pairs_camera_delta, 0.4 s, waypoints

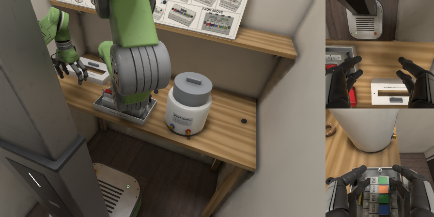R -89 -36 869, 51 75 43, -34 63 -70, 58, tips 19 -37 146, 18 37 146, -18 27 149, -18 -29 149. L -417 -147 878, -9 72 68, -93 -30 20, 84, tips 18 50 147, 18 -50 147, -18 -49 147, -18 50 147. Base. Camera 1442, 8 -73 -68

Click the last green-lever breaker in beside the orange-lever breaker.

R: position x=-2 y=+9 z=+7 rotation rx=+0.0 ry=-0.1 rz=+0.1 grip=+1 thumb thumb_x=+0 thumb_y=+0 thumb_z=+0 index index_x=+0 index_y=+0 index_z=+0 middle middle_x=+0 middle_y=-14 middle_z=-3 ring ring_x=+0 ring_y=+15 ring_z=-3 | L: position x=+0 y=+0 z=-1 rotation rx=+0.1 ry=+0.0 rz=+0.0 grip=+1 thumb thumb_x=+0 thumb_y=+0 thumb_z=+0 index index_x=+0 index_y=+0 index_z=+0 middle middle_x=+0 middle_y=+0 middle_z=+0 ring ring_x=+0 ring_y=+0 ring_z=+0 | base forward=+0 left=+0 turn_left=+0.0
